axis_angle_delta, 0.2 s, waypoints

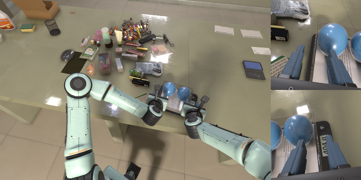R 470 -7 90, 80 18 -57, 21 -98 0, 38. L 440 155 79, 83 18 -53, 21 -98 0, 44. Camera 16 38 749, 46 30 -83, 54 -84 0

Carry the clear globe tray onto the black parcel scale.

right position: -2.4 -0.5 3.8; rotation: 0.16 0.96 0.24 0.1; gripper: 5.2
left position: -2.2 -0.5 4.1; rotation: 0.99 -0.01 0.13 0.1; gripper: 5.5
